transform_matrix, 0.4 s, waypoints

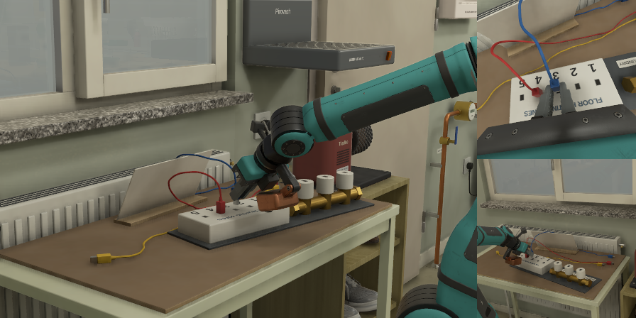R 495 19 98, 67 -22 -71, -31 -95 0, 14. Base. Camera -311 1401 512, 49 -84 -21, -86 -51 1
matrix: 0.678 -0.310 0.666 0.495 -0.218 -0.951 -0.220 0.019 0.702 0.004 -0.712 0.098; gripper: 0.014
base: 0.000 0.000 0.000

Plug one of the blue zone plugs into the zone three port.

matrix: 0.643 -0.310 0.700 0.495 -0.207 -0.951 -0.232 0.019 0.738 0.004 -0.675 0.084; gripper: 0.000
